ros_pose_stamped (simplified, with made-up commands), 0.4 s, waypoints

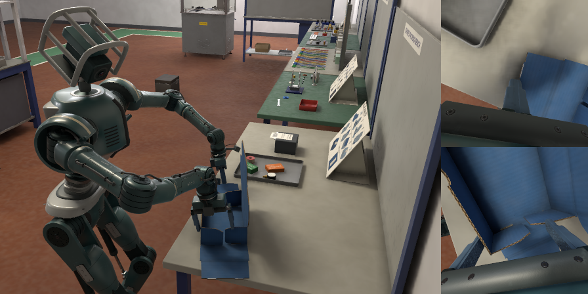R 486 -105 72, 19 5 -98, 98 0 19, 110. L 471 302 23, 20 -9 -98, 16 -98 13, 0. Base. Camera 631 -1226 903, -10 90 -42, 99 12 1
right_pose: {position: {x: 0.4859, y: -0.1052, z: 0.0722}, orientation: {x: 0.701, y: 0.707, z: 0.083, w: 0.052}}
right_gripper: {position: 0.1100}
left_pose: {position: {x: 0.4712, y: 0.3021, z: 0.0225}, orientation: {x: 0.990, y: 0.088, z: 0.095, w: 0.056}}
left_gripper: {position: 0.0000}
base: {forward: 0.0000, left: 0.0000, turn_left: 0.000}

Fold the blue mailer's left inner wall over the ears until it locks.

right_pose: {position: {x: 0.4835, y: -0.1076, z: 0.0514}, orientation: {x: 0.706, y: 0.705, z: 0.059, w: 0.033}}
right_gripper: {position: 0.1097}
left_pose: {position: {x: 0.4733, y: 0.2944, z: 0.0257}, orientation: {x: 0.987, y: 0.086, z: 0.096, w: 0.097}}
